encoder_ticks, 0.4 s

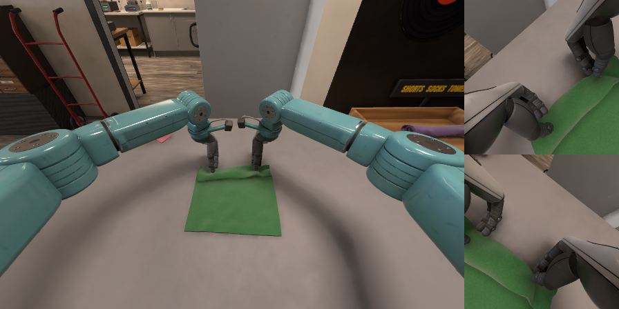R joints 91 14 -83 59 75 -79 50, 611 -79 840, -46 12 -88, 89 -3 -46, 0, tips 15 36 125, 21 50 125, 3 50 126. L joints 92 14 -84 63 75 -78 50, 600 62 844, -45 -8 -89, -89 3 45, 19, tips 15 -30 124, 21 -63 125, 4 -65 125. Torso joints 225. Base. Head 0 43. Camera 186 0 1284, 73 0 -68, 0 -100 0
3084,2209,1106,2718,2903,1150,2614,0,15,36,125,21,50,125,3,50,126,3093,2206,1091,2760,2906,1159,2612,19,15,-30,124,21,-63,125,4,-65,125,225,0,0,2048,2048,2536

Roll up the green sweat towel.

3084,2210,1106,2719,2903,1150,2615,0,20,71,108,19,27,114,5,38,119,3094,2152,1104,2639,2952,1114,2541,7,15,-36,124,21,-55,125,4,-59,125,225,0,0,2048,2048,2536
